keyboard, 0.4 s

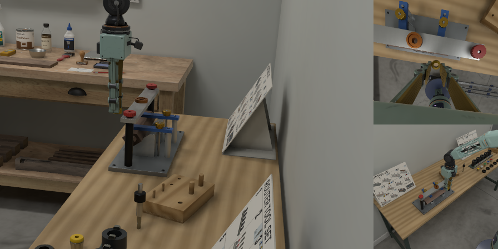R -206 524 1817, 1 100 0, -9 0 -100, 31. Camera 1558, 2 30 95, 100 -6 0

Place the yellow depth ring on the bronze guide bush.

> d53 r60 w47 e1 x31
